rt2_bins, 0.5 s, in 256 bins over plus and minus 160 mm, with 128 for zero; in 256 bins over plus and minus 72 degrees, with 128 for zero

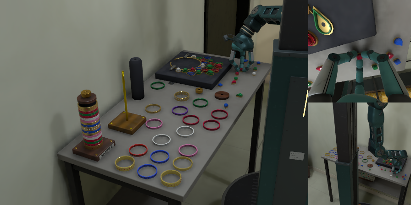R 258 230 15, 0 0 -100, 50 -86 0, 13, tips 0 -16 152, 12 7 152, -14 8 152. Base. Camera -1338 158 739, 83 25 -49, 26 -96 -5

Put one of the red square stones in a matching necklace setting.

0 126 139 167 128 128 127 254 128 128 128 128 128 128 128 128 128 128 128 128
